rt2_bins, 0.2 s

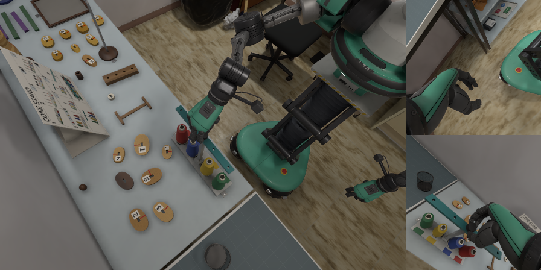R 614 -155 1057, -1 0 -100, 99 13 -1, 16, tips 13 32 123, 23 65 125, 5 62 123, -10 40 63, -21 39 57. L 118 364 716, -33 8 -94, -91 24 33, 30, tips 15 -24 124, 24 -69 125, 7 -69 126, -10 -40 66, -22 -39 59. Base. Camera 835 39 1698, -31 -28 -91, -78 62 7

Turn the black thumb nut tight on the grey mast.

0 128 128 128 127 128 45 251 128 126 130 128 127 128 128 128 129 128 128 127 128 129 127 128 128 128 128 128 128 173 128 128 128 128 128 128 128 128 128 128 128 128 128 128 128 128 128 128
